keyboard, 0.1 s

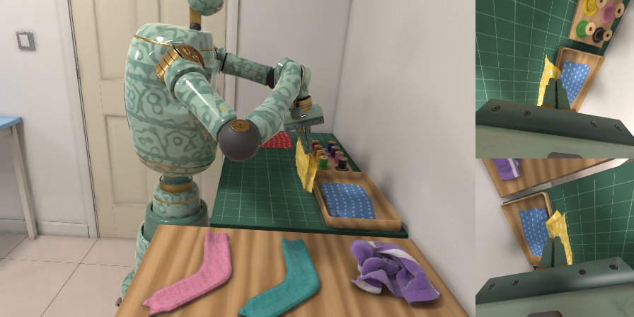R 217 323 937, 28 96 -2, -96 28 4, 2. L 226 328 1127, 28 96 0, 96 -28 -4, 2. Base. Camera 521, 1 36 93, 100 -4 0

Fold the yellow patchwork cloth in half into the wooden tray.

R> d3 s1 x2 L> d4 f1 x2
